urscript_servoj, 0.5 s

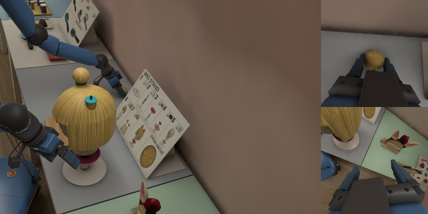R joints 32 18 106 28 -105 -88, 551 -392 1050, 47 23 -85, 84 -42 35, 94. L joints 18 22 50 -4 -39 7, 628 403 777, 50 21 -84, 38 -92 0, 56. Torso joints 759. Base. Camera 773 -1084 1826, 4 80 -60, 99 6 15
servoj([0.5591, 0.3163, 1.8572, 0.4838, -1.8276, -1.5317]) # right
rq_move(1) # right
servoj([0.3123, 0.3764, 0.8725, -0.0739, -0.6737, 0.1255]) # left
rq_move(104) # left
set_torso([0.759])
set_base([0.000, 0.000, 0.0000])

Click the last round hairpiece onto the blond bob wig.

servoj([0.5601, 0.3159, 1.8582, 0.4846, -1.8284, -1.5319]) # right
servoj([0.3154, 0.3416, 1.0028, -0.0486, -0.7728, 0.0964]) # left
rq_move(129) # left
set_base([0.000, 0.000, 0.0001])
